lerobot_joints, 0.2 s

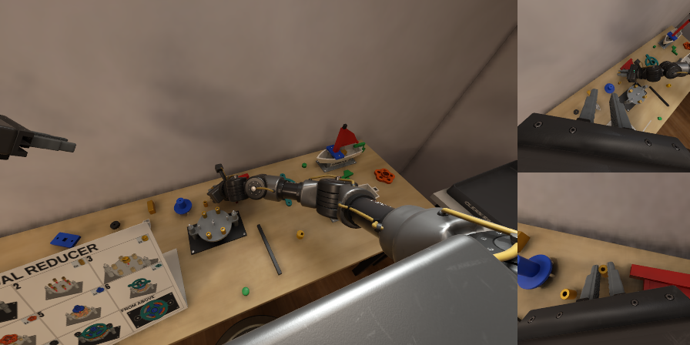R joints 46 16 -73 71 -14 -34 -116, 672 -32 23, 66 37 -66, 49 -87 0, 15. L joints 95 52 -69 103 -74 6 -84, 598 252 415, 41 -49 -77, -77 -64 0, 23. Torso joints 818. Base. Camera 124 -27 711, 62 -23 -75, -35 -94 0
{"right_j1.pos": 46.2, "right_j2.pos": 15.9, "right_j3.pos": -72.8, "right_j4.pos": 70.6, "right_j5.pos": -13.9, "right_j6.pos": -33.8, "right_j7.pos": -116.2, "right_grip.pos": 14, "left_j1.pos": 94.9, "left_j2.pos": 51.8, "left_j3.pos": -68.8, "left_j4.pos": 103.4, "left_j5.pos": -73.6, "left_j6.pos": 6.4, "left_j7.pos": -84.3, "left_grip.pos": 21, "t1.pos": 817.6, "forward.pos": 0.0, "left.pos": 0.0, "turn_left.pos": 0.0}

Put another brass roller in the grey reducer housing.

{"right_j1.pos": 46.4, "right_j2.pos": 17.2, "right_j3.pos": -72.1, "right_j4.pos": 75.4, "right_j5.pos": -15.7, "right_j6.pos": -36.9, "right_j7.pos": -114.9, "right_grip.pos": 0, "left_j1.pos": 94.9, "left_j2.pos": 51.9, "left_j3.pos": -68.7, "left_j4.pos": 103.5, "left_j5.pos": -73.6, "left_j6.pos": 6.4, "left_j7.pos": -84.2, "left_grip.pos": 21, "t1.pos": 817.7, "forward.pos": 0.0, "left.pos": 0.0, "turn_left.pos": 0.0}
